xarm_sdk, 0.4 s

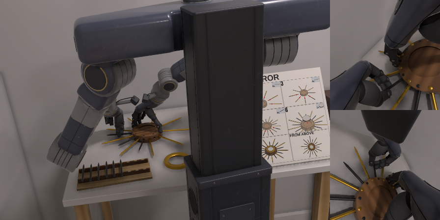R 534 81 832, -2 0 -100, 74 67 -1, 96, tips 15 -20 119, 22 109 123, 4 108 124, -13 103 122, -28 101 104. L 554 189 823, 0 3 -100, -97 24 0, 1, tips 15 -39 124, 24 -55 126, 7 -55 125, -10 -43 56, -22 -41 51. Base. Camera -773 248 1479, 90 -17 -40, -22 -97 -9
right.set_servo_cartesian([533.6, 81.3, 832.4, -179.3, -0.7, 132.0])
right.set_gripper_position(850)
right.move_thumb(15.1, -19.8, 118.5)
right.move_index(21.7, 109.5, 122.7)
right.move_middle(4.2, 108.0, 124.4)
right.move_ring(-12.7, 103.0, 121.8)
right.move_little(-27.6, 100.9, 104.2)
left.set_servo_cartesian([554.0, 188.8, 822.6, 179.8, 1.7, -103.7])
left.set_gripper_position(11)
left.move_thumb(15.3, -38.6, 124.0)
left.move_index(23.7, -54.9, 125.6)
left.move_middle(6.6, -54.7, 125.1)
left.move_ring(-9.9, -43.1, 56.2)
left.move_little(-21.7, -41.4, 50.7)
base.move(0.0, 0.0, 0.0)

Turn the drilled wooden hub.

right.set_servo_cartesian([535.0, 80.6, 829.8, -179.8, -0.5, 132.2])
right.move_thumb(12.8, -13.9, 120.2)
right.move_index(21.4, 103.8, 124.5)
right.move_middle(4.1, 106.2, 124.7)
right.move_ring(-12.8, 102.8, 121.9)
right.move_little(-27.7, 101.7, 103.8)
left.set_servo_cartesian([551.7, 178.3, 822.0, 179.7, 1.7, -103.7])
left.set_gripper_position(0)
left.move_thumb(16.1, -50.8, 120.2)
left.move_index(21.9, -47.6, 122.6)
left.move_middle(5.4, -48.2, 122.3)
left.move_ring(-10.0, -43.3, 56.1)
left.move_little(-21.4, -41.5, 50.6)
base.move(0.1, -0.2, 0.0)
